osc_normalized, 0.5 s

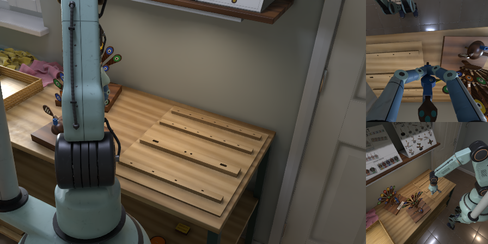R 350 270 233, 1 -2 -100, 55 83 -1, 2, tips 0 -7 145, 5 2 145, -13 8 146. Base. Camera -489 -472 919, 74 38 -56, 47 -88 3

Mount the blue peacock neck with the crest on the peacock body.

[-0.059, 0.708, 0.013, -0.002, -0.025, -0.049, 0.83, 0.000, 0.000, 0.000, 0.000, 0.000, 0.000, 0.000, 0.000, 0.000, 0.000, 0.000, 0.000]
